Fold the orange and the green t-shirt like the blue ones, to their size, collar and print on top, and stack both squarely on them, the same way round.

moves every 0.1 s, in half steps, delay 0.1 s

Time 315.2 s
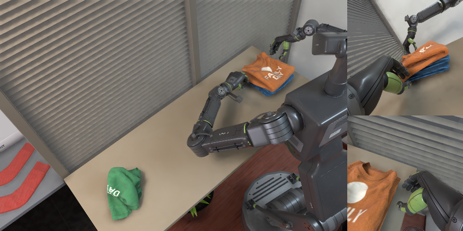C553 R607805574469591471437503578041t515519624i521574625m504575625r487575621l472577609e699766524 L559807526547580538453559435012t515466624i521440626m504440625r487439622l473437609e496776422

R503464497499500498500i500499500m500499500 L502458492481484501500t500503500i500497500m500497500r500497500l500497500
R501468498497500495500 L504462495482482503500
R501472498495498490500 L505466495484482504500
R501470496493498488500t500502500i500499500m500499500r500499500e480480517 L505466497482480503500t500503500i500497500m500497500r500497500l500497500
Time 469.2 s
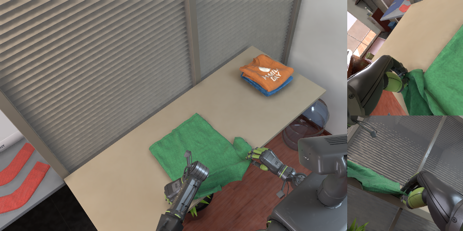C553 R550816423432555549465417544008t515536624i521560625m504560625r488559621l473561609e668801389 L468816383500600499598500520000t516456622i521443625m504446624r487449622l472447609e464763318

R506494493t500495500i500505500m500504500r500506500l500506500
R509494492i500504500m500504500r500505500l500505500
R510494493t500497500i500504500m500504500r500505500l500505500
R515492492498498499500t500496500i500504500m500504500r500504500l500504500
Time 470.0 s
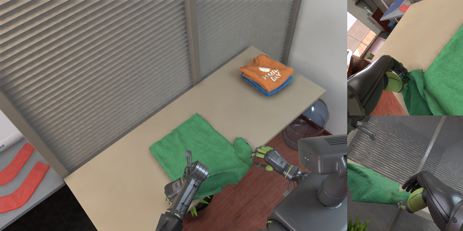C553 R555814421432557546463419546032t515523625i521570625m504570625r488571622l473573609e674797390 L469816383500600499598500520000t516456622i521443625m504446624r487449622l472447609e464762318

R537482509488494497500
R534480514487492494500
R527478520487492488500
R521478527487492482500
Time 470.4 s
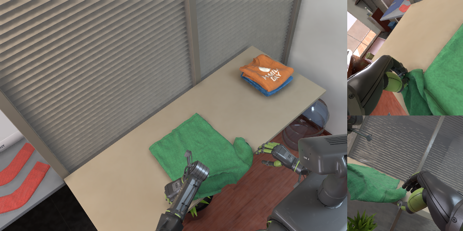C553 R563810422432564535457426552036t515521625i521572625m504572625r488573622l473575609e682785398 L469816383500600499598500520000t516456622i521443625m504446624r487449622l472447609e464762318

R517478534487492480500
R516476540487492480500
R514476546485492479500
R510476551485490479500
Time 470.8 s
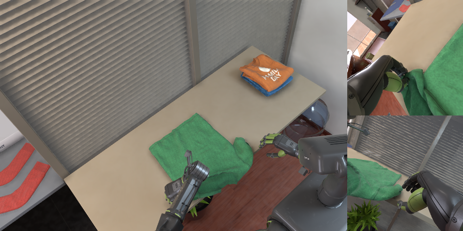C553 R567806429440576524444438556036t515521625i521572625m504572625r488573622l473575609e685769413 L469816383500600499598500520000t516456622i521443625m504446624r487449622l472447609e464762318

R509476557487490480500
R506476558487494482500
R503480547489496487500
R502486530494496492500
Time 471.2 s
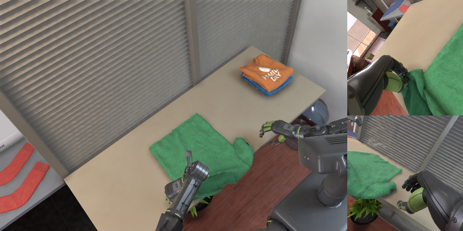C553 R570801441451586512433454558036t515521625i521572625m504572625r488573622l473575609e683749425 L469816383500600499598500520000t516456622i521443625m504446624r487449622l472447609e464762318

R502492513
R502496501498500499500
hold
hold
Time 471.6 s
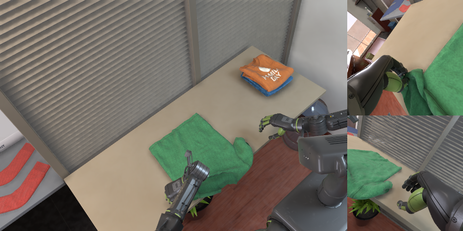C553 R570799445454588508430458558036t515521625i521572625m504573625r488573622l473575609e683745426 L469816383500600499598500520000t516456622i521443625m504446624r487449622l472447609e464762318

hold
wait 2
R499498496
hold
R501498496
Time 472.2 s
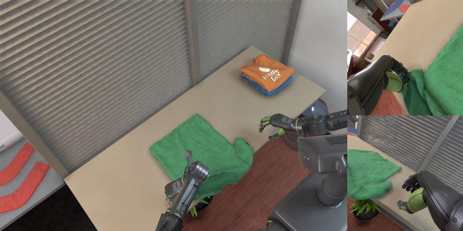C553 R570800445454588508430458558036t515521625i521572625m504573625r488573622l473575609e683745426 L469816383500600499598500520000t516456622i521443625m504446624r487449622l472447609e464762318

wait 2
Lt502484493i499513495m500504498
Lt501489496i499510497m500503499
Lt501491497i499509497m501502499r500499500
Lt500498499i499505498m501500499r500496500l500496500e498492501
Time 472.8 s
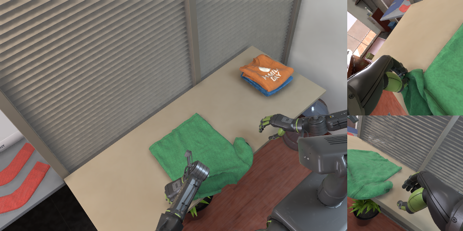C553 R570800445454588508430458558036t515521625i521572625m504573625r488573622l473575609e683745426 L469816383500600499598500520000t516457622i521443626m504445625r487449622l472447609e464762318

Lt499506501i500500499m500497500r500493500l501494500
Lt499509502i500498500m500496501r500493500l500493500
Lt499509502m500496501r500495500l500495500
Lt500505501m500498500
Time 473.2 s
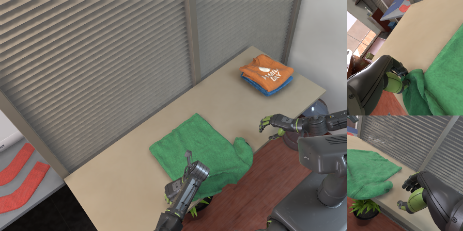C553 R570800445454588508430458558036t515521625i521572625m504573625r488573622l473575609e683745426 L469816383500600499598500520007t515463624i521442625m504442625r487442622l473440609e464761318

Lt500505500i500496500m500496500r500495500l500495500
hold
hold
hold
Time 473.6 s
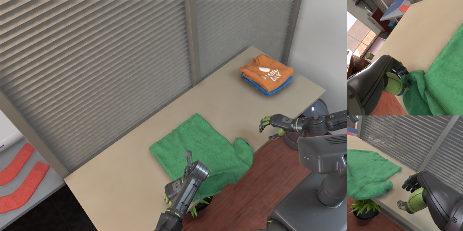C553 R570800445454588508430458558036t515521625i521572625m504573625r488573622l473575609e683745426 L469816383500600499598500520017t515469624i521438625m504437625r487437622l472435609e464761318

L499496498t500504500i500496500m500496500r500496500l500496500
L499494498
L497492497t500506500i500493500m500494500r500494500l500493500
L493488496e494482498
L491484495502504499500t501504500i500496500m500496500r500496500l500496500e491474493
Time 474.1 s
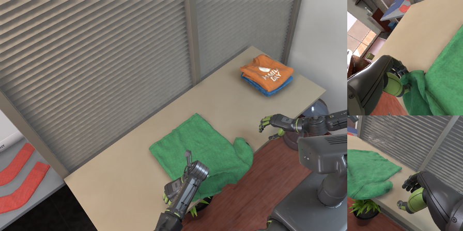C553 R570800445454588508430458558036t515521625i521572625m504573625r488573622l473575609e683745426 L468815383500600499598500520026t514474624i521433625m504433625r487432622l472430609e464761318

L489482495502510499500e492480483
L487480494503516497500t500502500i500499500m500498500r500498500l500499500
L482474497505520495500i500499500
L482470497505522495500t500501500i500499500m500499500l500499500
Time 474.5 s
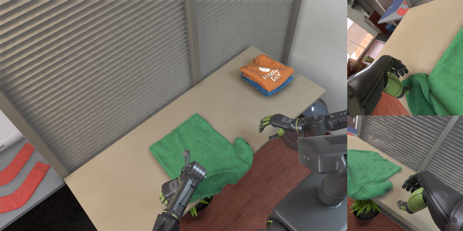C553 R570800445454588508430458558036t515521625i521572625m504573625r488573622l473575609e683745426 L466812383501600501599498514034t515477624i521429625m504429625r487428622l472426609e462756315

L482470499505524497500
L483468501505524497500t500501500i500499500m500499500r500499500l500499500
L484466504505524495500
L485466508505526497500
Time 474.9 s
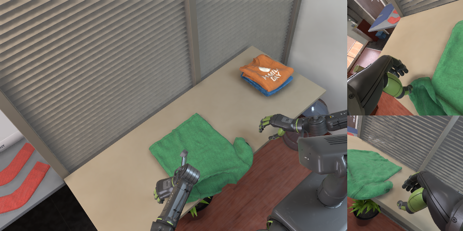C553 R570800445454588508430458558036t515521625i521572625m504573625r488573622l473575609e683745426 L462806383505600504600495496035t515478624i521428625m504428625r487428622l472426609e460752307

L487466511507532498500
L488466511509536498500
L487466511508536500500
L485466515506536500500
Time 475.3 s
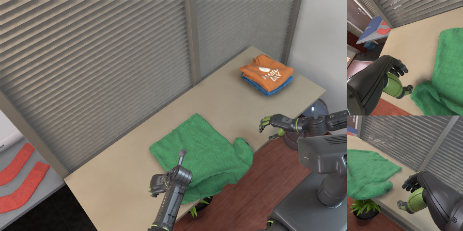C553 R570800445454588508430458558036t515521625i521572625m504573625r488573622l473575609e683745426 L459799386509599507596493473036t515479624i521427625m504427625r487427622l472425609e460749301

L486464519506536500500
L486464519506534500500
L486464519509534498500e500480485
L489468518507530498500e501484490
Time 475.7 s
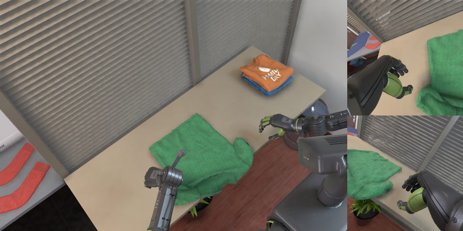C553 R570800445454588508430458558036t515521625i521572625m504573625r488573622l473575609e683745426 L456792390511599509585495448036t515479624i521427625m504427625r487427622l472425609e460746296

L492476512504520499500
L496486505502512501500
L499494502
hold
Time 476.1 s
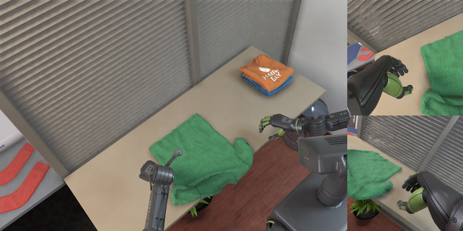C553 R570800445454588508430458558036t515521625i521572625m504573625r488573622l473575609e683745426 L454787393514599510576496435036t515479624i521427625m504427625r487427622l472425609e460744295

hold
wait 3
L501500496
hold
hold
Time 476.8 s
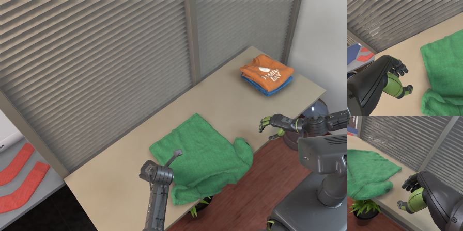C553 R570800445454588508430458558036t515521625i521572625m504573625r488573622l473575609e683745426 L454787393514599510575496434036t515479624i521427625m504427625r487427622l472425609e460744295

hold
B503501500
B513504500
B526507501
B537510501
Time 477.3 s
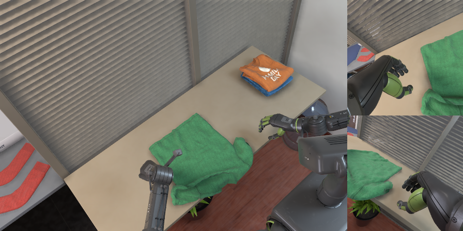C553 R569799446453588508430458558036t515521625i521572625m504573625r488573622l473575609e681745427 L454786394513599510575497434036t515479624i521427625m504427625r487427622l472425609e458744296

B544512501
B547514501
B546513502
L504496495 B539511502
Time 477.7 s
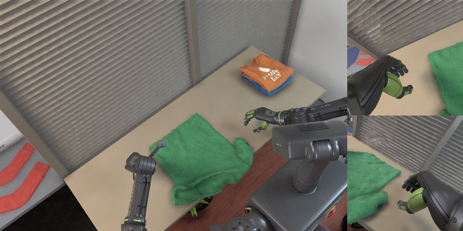C553 R553800457454588508430458558036t515521625i521572625m504573625r488573622l473575609e665745439 L437787405514599510576496435036t515479624i521427625m504427625r487427622l472425609e443744307

B528508501
B515504500
hold
hold
